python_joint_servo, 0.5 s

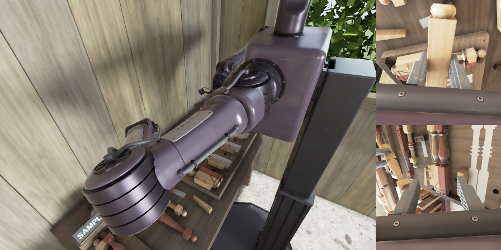R joints 85 63 -112 131 -34 2 -31, 328 -46 1023, 0 67 -74, 1 -74 -67, 54. L joints 80 82 -107 126 -57 -3 21, 321 247 956, 0 -31 -95, 95 -29 9, 29. Torso joints 848. Base. Camera -32 596 1546, 48 -65 -59, -83 -56 -6
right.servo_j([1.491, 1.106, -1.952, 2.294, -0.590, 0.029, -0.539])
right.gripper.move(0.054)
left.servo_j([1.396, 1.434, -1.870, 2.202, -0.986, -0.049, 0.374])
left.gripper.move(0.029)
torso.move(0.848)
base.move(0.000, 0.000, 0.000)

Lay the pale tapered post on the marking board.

right.servo_j([1.476, 1.127, -1.947, 2.287, -0.549, 0.070, -0.566])
left.servo_j([1.354, 1.293, -1.878, 2.286, -0.792, -0.041, 1.345])
left.gripper.move(0.000)
